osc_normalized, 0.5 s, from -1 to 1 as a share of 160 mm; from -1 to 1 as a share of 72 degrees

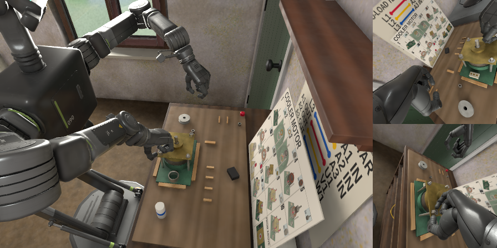R 363 -46 101, 9 -9 -99, 58 81 -2, 10, tips 18 29 106, 18 64 108, 6 44 74, -10 40 66, -22 39 59. L 455 206 165, 0 0 -100, -82 57 0, 9, tips 17 -30 106, 18 -64 108, 6 -43 74, -10 -40 66, -22 -39 60. Base. Camera 546 -530 744, -13 70 -70, 99 15 -3

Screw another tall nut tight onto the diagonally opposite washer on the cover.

[-0.002, 0.002, 0.001, 0.000, -0.001, 0.245, 0.80, 0.000, 0.000, 0.000, 0.000, 0.000, 0.000, 0.000, 0.000, 0.000, 0.000, 0.000, 0.000, 0.000, 0.000, 0.000, 0.000, 0.003, -0.001, 0.000, 0.000, 0.000, 0.81, 0.000, 0.000, 0.000, 0.000, 0.000, 0.000, 0.000, 0.000, 0.000, 0.000, 0.000, 0.000, 0.000, 0.000, 0.000, 0.000, 0.000, 0.000]
